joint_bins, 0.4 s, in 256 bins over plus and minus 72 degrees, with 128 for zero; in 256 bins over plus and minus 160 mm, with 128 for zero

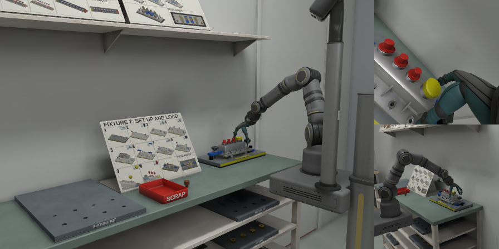R joints 45 25 36 105 -18 18 1, 551 -86 87, 1 0 -100, 100 -3 1, 81, tips 13 -11 103, 17 88 104, 3 90 105. Torso joints 536. Base. Camera -618 1314 463, 75 -65 -16, -66 -75 -1

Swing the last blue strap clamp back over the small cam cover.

136 138 129 125 127 124 119 254 128 128 128 128 128 128 128 128 128 128 128 128 128
